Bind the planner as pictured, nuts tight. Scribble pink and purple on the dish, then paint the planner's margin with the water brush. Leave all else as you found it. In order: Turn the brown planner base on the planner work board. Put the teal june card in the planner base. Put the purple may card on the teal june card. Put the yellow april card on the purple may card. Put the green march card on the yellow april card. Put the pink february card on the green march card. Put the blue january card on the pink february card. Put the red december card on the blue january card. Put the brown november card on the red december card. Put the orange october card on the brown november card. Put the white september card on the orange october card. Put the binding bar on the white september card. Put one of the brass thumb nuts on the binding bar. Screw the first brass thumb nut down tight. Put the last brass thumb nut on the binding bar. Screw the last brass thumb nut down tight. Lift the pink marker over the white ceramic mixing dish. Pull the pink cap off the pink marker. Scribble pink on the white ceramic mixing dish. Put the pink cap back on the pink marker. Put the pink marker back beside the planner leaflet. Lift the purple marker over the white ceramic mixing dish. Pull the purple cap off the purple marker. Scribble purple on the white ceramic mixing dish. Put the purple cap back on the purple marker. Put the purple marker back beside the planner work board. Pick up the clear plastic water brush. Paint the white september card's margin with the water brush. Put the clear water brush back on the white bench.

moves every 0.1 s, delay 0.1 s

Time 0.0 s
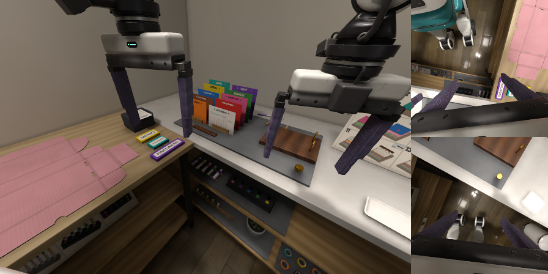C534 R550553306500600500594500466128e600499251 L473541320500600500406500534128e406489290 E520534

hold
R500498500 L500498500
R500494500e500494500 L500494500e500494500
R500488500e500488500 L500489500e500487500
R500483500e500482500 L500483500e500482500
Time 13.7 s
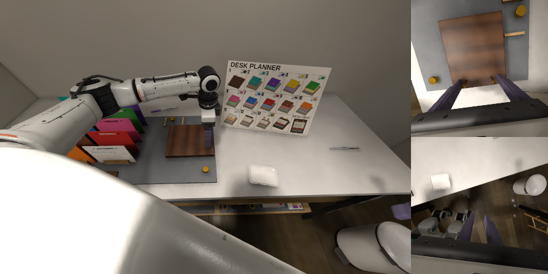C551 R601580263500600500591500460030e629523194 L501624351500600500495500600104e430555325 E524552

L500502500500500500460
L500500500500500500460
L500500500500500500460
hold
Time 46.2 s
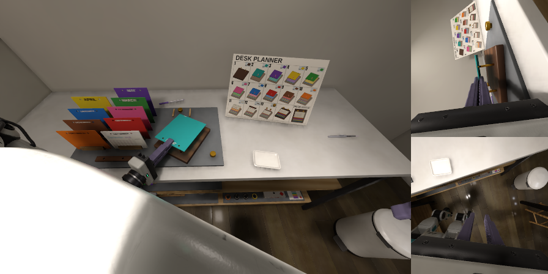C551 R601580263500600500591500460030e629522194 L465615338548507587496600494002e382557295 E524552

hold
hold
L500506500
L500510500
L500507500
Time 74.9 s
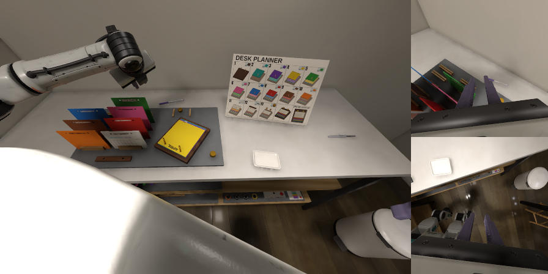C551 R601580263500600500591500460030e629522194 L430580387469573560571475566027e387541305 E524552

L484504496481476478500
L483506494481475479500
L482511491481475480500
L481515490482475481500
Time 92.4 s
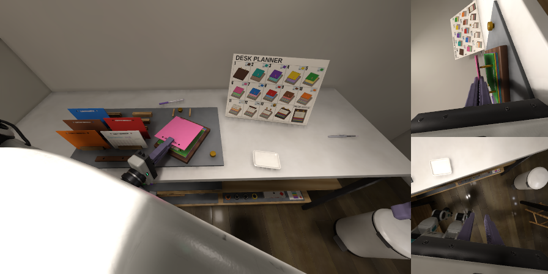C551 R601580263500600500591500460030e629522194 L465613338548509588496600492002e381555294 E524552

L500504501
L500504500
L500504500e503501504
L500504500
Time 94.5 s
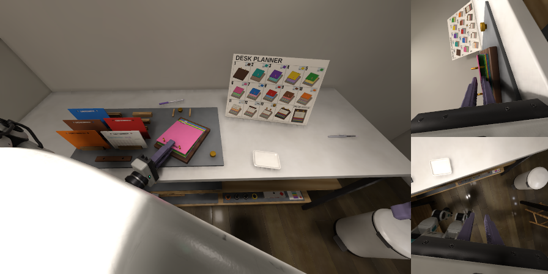C551 R601580263500600500591500460030e629522194 L465619338547509588495600492013e384559296 E524552

L499500498
L493499487
L486496478500500499500
L481485481500496495500
L478474492499491489514
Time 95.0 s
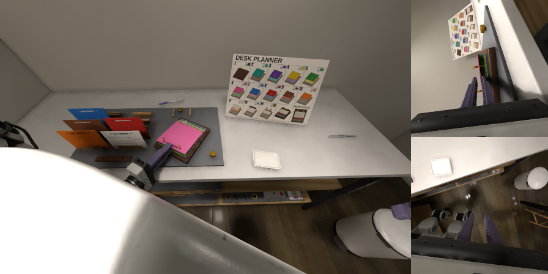C551 R601580263500600500591500460030e629522194 L462618333548509587496600492013e382558294 E524552

L475467510498486482500
L473465525498481477500
L473468535498478474500
L475472541497477473500
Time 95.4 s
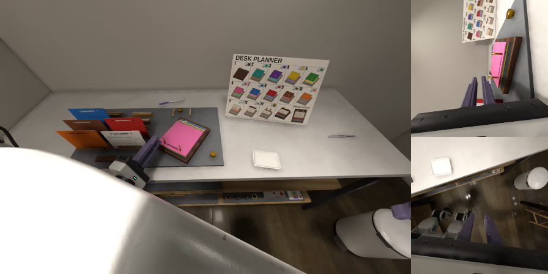C551 R601580263500600500591500460030e629523194 L450603338526501597528596491018e379553292 E524552

L477477544497478472500
L478481544496480472500
L477483543495481472500
L477485540494481472500
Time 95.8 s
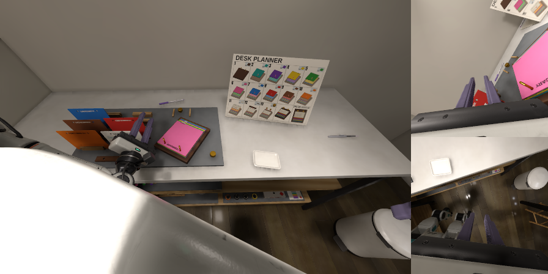C551 R601580263500600500591500460030e629522194 L441594355498501600562578500027e380552294 E524552

L476488536493483471500
L475491532492484471500
L473492527491484472500
L472494523490483472500
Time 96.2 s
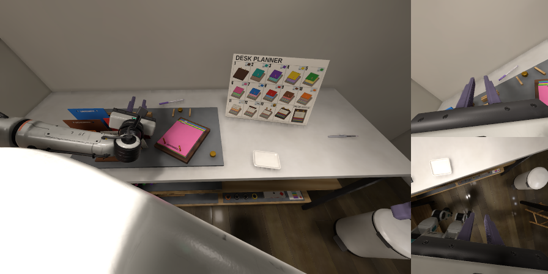C551 R601580263500600500591500460030e629522194 L428588372473521594590540517027e378544294 E524552

L470495518491481473500
L469496512491478475500
L467498507491476476500
L465500503490474477500
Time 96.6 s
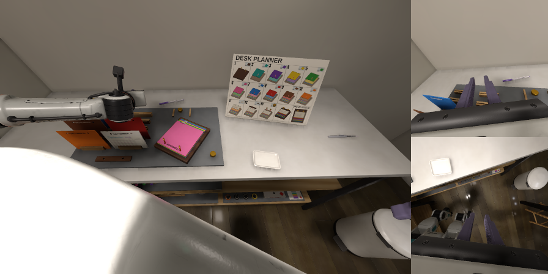C551 R601580263500600500591500460030e629522194 L417586379461544581592510539027e377540293 E524552

L465502499489474477500
L465503495489474477500
L465504492489474477500
L466505490488475477500
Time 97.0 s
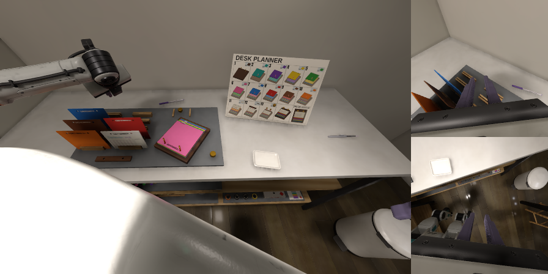C551 R601580263500600500591500460030e629523194 L399586379455573551564487576027e376536291 E524552

L466506487487475477500
L467508485487476477500
L469509483487477476500
L471510481487478476500
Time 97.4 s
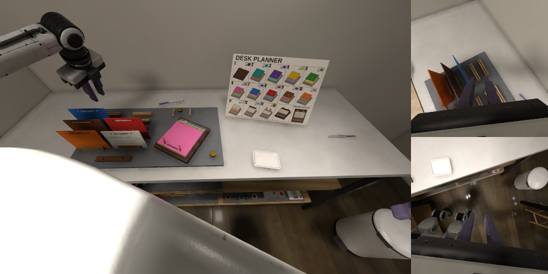C551 R601580263500600500591500460030e629523194 L384590373472594520526488596027e375535290 E524552

L476513483489482479500
L481517486491486484500
L489522491495492491500
L496525497
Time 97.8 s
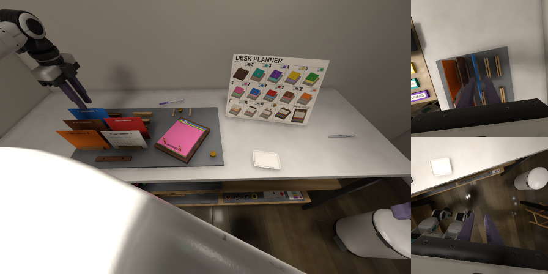C551 R601580263500600500591500460030e629523194 L374596366499600500499500600027e375535291 E524552

L499516499
hold
L500500500500500500500
hold
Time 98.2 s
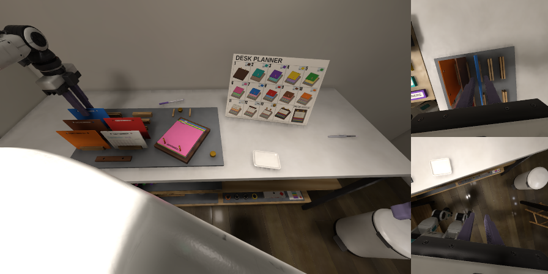C551 R601580263500600500591500460030e629523194 L374602366500600500498500600027e375535290 E524552

hold
hold
hold
L500500500500500500473
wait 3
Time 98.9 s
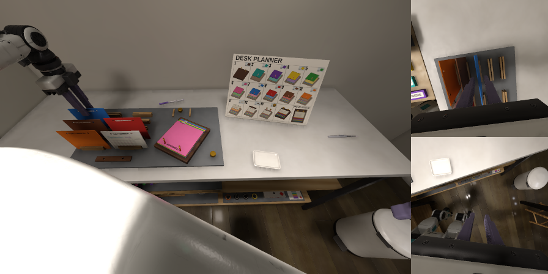C551 R601580263500600500591500460030e629522194 L374602366500600500498500600013e375536290 E524552

hold
hold
L500494500
L500485500
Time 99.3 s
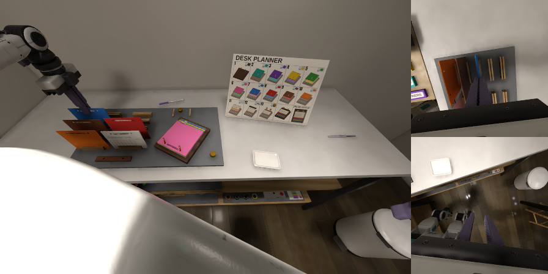C551 R601580263500600500591500460030e629522194 L374601366500600500498500600002e375535290 E524552

L500478501500500501500
L502476502501501502500
L507476507503506507500
L513477513505512516500
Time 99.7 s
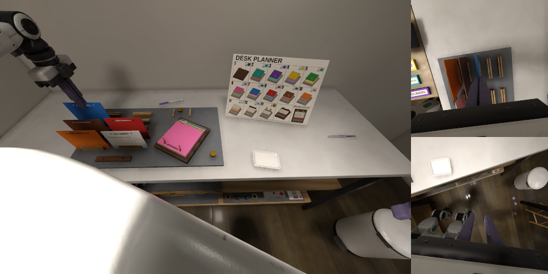C551 R601580263500600500591500460030e629522194 L375592366497600501500499600002e375535291 E524552

L520480517507517522500
L525483519509521525500
L528489518510523525500
L530494515509524524500
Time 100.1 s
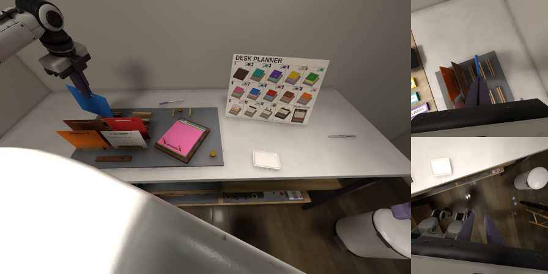C551 R601580263500600500591500460030e629522194 L382584373470594515525492597002e377536294 E524552

L533498513509526523500
L536502511509528522500
L537506508508529521500
L538508506507529519500
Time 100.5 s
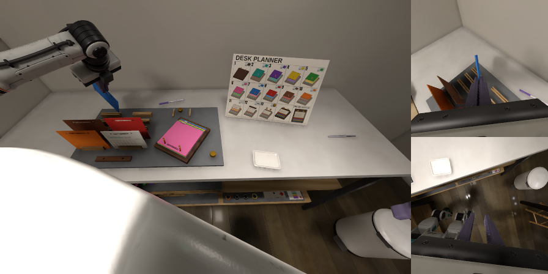C551 R601580263500600500591500460030e629522194 L399583379450572548567497574002e378539295 E524552

L539509505507530518500
L539509503506530518500
L540509501506529519500
L541510499506528520500
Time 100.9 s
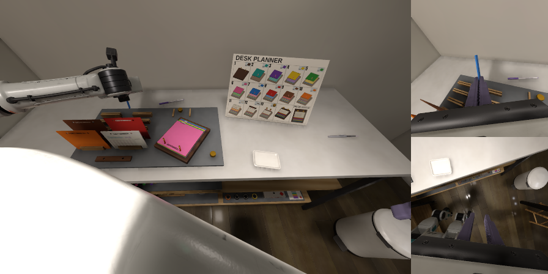C551 R601580263500600500591500460030e629522194 L417587381460552576592516537002e378541295 E524552

L541510497507526522500
L540510494508524524500
L540510491509523525500
L541509487509523525500e506513505
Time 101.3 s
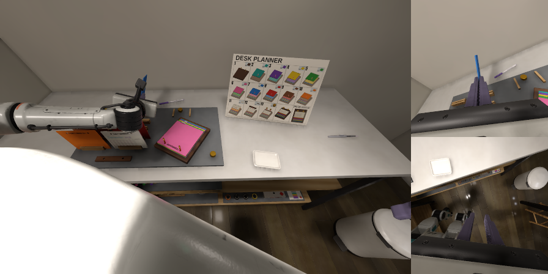C551 R601580263500600500591500460030e629522194 L433591379477534591590542507002e380546296 E524552

L540509483509523525500e504510503
L538510478509524525500e502507500
L534512472508524525500
L531513466508523525500
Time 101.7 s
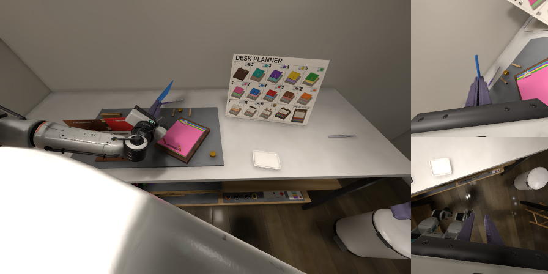C551 R601580263500600500591500460030e629522194 L450596372502516599566574487002e382551298 E524552

L526514460509522525500
L520515455509521525500
L514517454510520524500
L510518454510518522500
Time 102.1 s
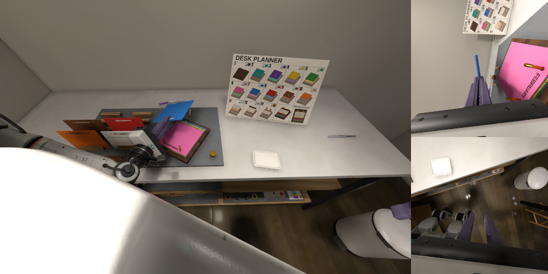C551 R601580263500600500591500460030e629523194 L462602354530510595526595482002e380553294 E524552

L506519463508514517500
L503521478505508510500
L501517491503504505500
L500508498
